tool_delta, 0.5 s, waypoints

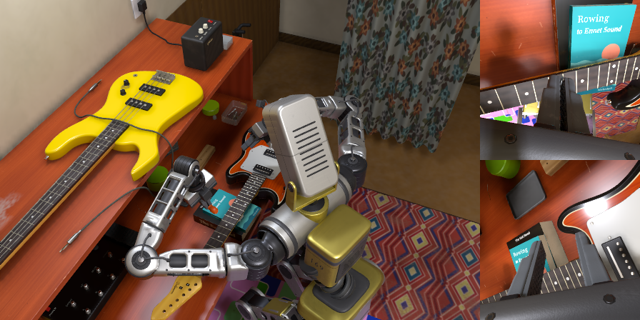R -2 1173 1166, -59 81 1, 59 42 69, 34. L -140 1190 921, 20 97 12, 69 -22 69, 3. Base. Camera 1368, -2 73 68, 100 3 0

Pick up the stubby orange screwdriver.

R497482470525489517500 L523606506482486423497
